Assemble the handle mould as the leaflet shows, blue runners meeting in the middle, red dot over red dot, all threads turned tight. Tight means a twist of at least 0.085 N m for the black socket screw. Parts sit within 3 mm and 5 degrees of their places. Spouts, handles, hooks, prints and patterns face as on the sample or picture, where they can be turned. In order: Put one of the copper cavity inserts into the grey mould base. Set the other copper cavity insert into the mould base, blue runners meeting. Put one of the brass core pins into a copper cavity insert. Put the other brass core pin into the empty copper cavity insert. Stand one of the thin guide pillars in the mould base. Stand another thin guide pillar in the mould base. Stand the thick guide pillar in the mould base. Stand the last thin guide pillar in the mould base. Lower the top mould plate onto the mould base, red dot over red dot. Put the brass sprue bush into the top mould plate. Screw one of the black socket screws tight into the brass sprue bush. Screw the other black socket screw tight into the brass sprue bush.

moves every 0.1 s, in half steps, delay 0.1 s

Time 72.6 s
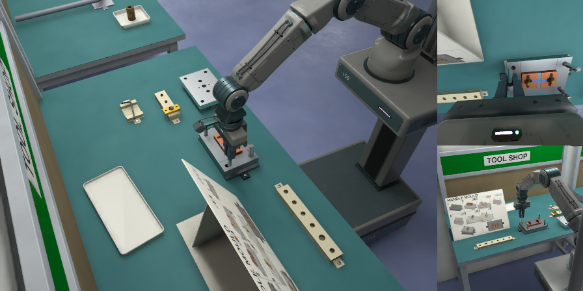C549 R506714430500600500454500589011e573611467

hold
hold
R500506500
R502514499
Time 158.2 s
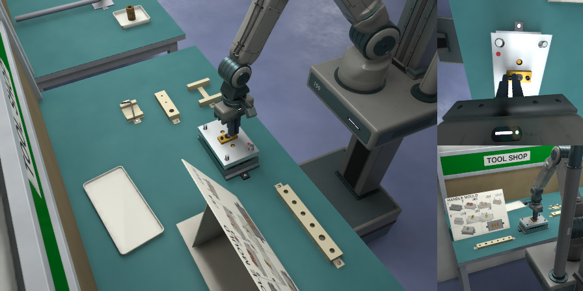C549 R510716453500600500412500453008e555587482

R501500502501614498500
R499500502501614498500
R500500500502614499500
R500500500502614499500e518502453
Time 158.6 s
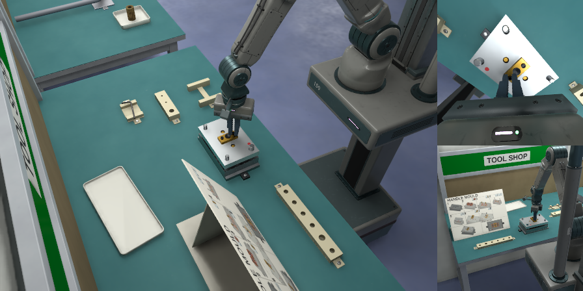C549 R510716453500600499405500533008e559586474

R502500501501612498500
R502500501501612498500
R502500501501614498500
R500500500501614498500
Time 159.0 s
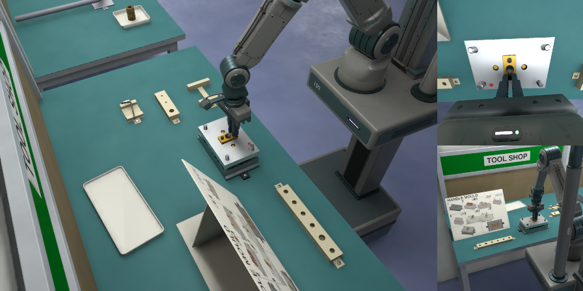C549 R510716454500600500459500591008e562587466

R500500500500614500500
R500500500500614500500
R500500500501614498500e520514454
R500500500501614498500
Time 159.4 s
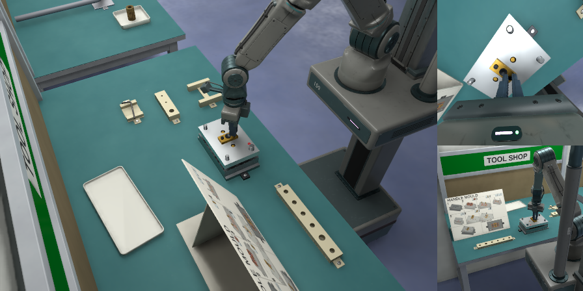C549 R510716454500600499539500592008e565588459

R500500500502614499500
R500500500502612499500
R500500500502612501500
R500500500500614500500
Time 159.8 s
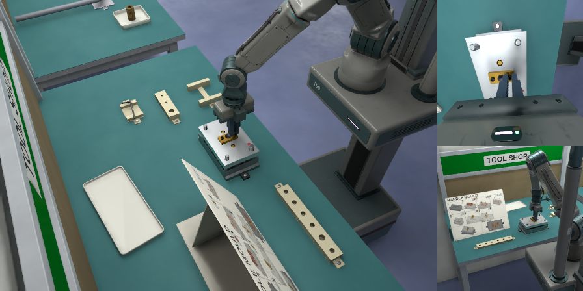C549 R510716454501600500594500535008e569592449

R500500500500614500500
R500500500501614498500
R500500500501614498500
R498500499502610499500e518530455
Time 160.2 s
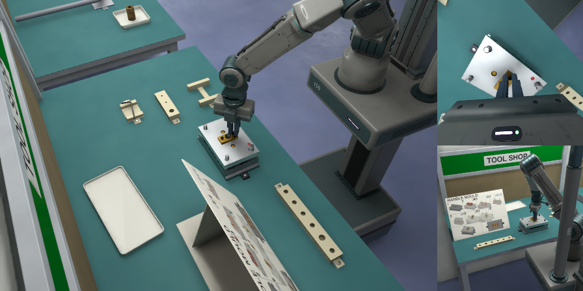C549 R510715454501600499590499456008e573596441

R498500499502584501500
R500500500502554501511
R500500500500526500500
hold
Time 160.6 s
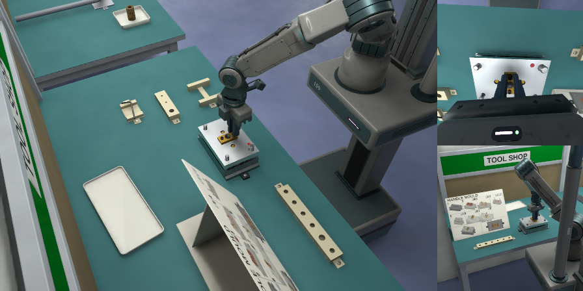C549 R510715453500600500554500416019e575601435

R499500502
hold
R500500500500500500500
R500500500
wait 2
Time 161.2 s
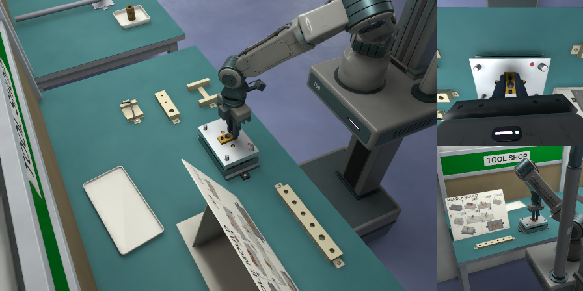C549 R510715454500600500553500415019e575601434

R500500500500454500500
R500500500499406502500
R500498500499384502500
R502498501500384500500e484474537
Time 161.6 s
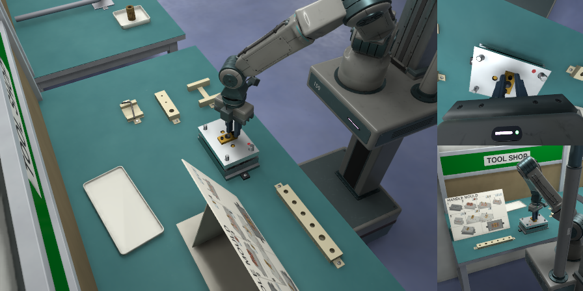C549 R510716454500600500583500444019e574598438

R500498500500384500500
R499500502498384499500
R499498502498382499500
R500498500500382500500
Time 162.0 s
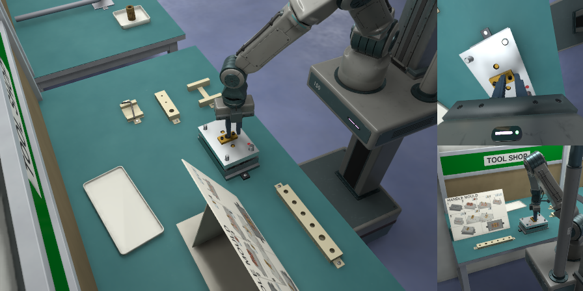C549 R510715454500600500597500524019e570593446

R501498498499384502500e487486536
R500500500500384500500
R499500502500384500500
R500500500498384499500
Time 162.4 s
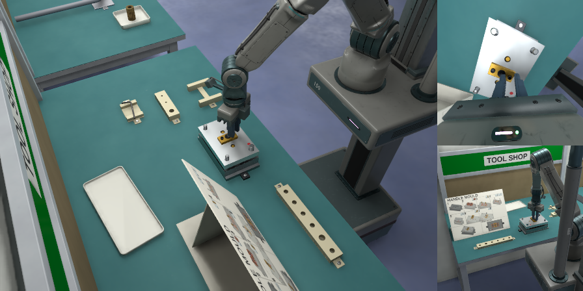C549 R510715454500600500547499588019e567590454

R500500500498384499500
R502500501500384500500
R500498500499384502500
R500498500499384502500
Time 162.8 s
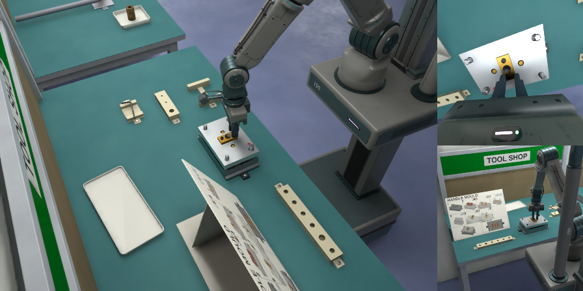C549 R510715454500600500466500594019e563587463

R499500502500384500500
R500502500500382500500
R500500500500382500500
R502500501500384500500
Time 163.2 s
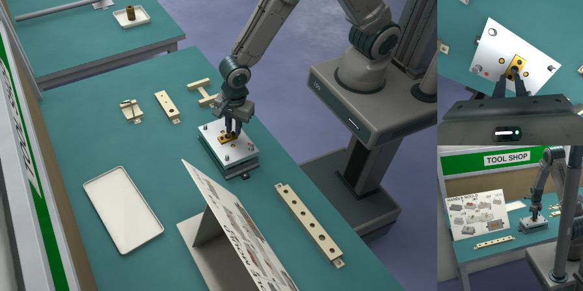C549 R510716454500600500407500537019e560586471

R500500500498384499500e486500533
R500500500498384499500
R500500500499384502500
R500500500499384502500
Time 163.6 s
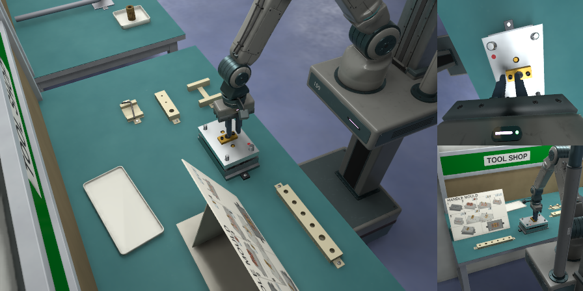C549 R511716454501600500410501456019e557586478

R500500500499384502500
R499502502500384500500
R502502501500384500500
R500500500500384500500
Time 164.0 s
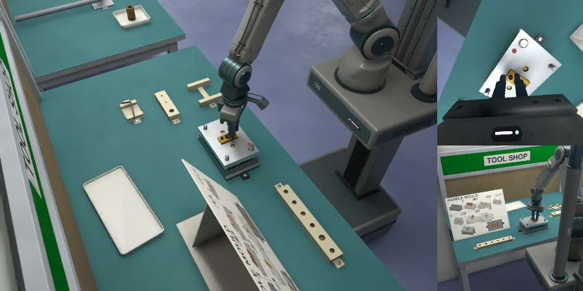C549 R511716454500600500473500404019e553588487

R500500500500384500500
R499500502500392500500
R500500500498430501500
hold
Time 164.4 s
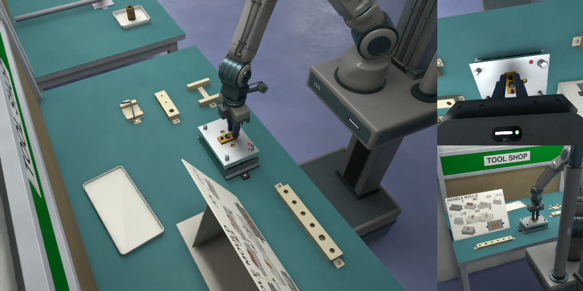C549 R511716454500600500549500413019e549590495

R500500500500496500500
R500500500500500500481
hold
hold
